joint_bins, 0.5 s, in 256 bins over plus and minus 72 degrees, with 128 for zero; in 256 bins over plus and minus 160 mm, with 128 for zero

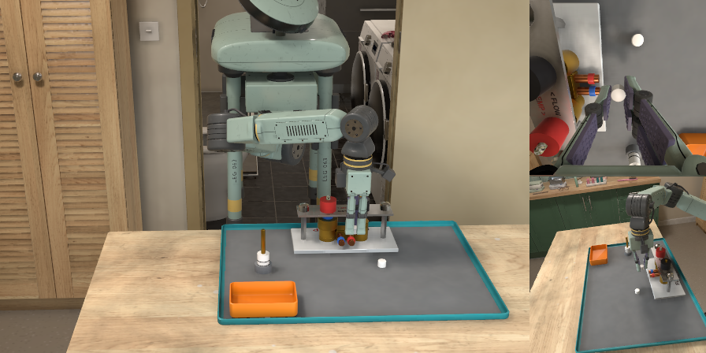R joints 33 112 -78 90 -67 102 -28, 713 145 97, -1 0 -100, 100 0 -1, 16. Torso joints 580. Base. Camera 2307 -104 879, -92 2 -38, 3 100 0

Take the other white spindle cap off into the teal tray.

122 119 117 125 119 119 127 0 128 128 128 128
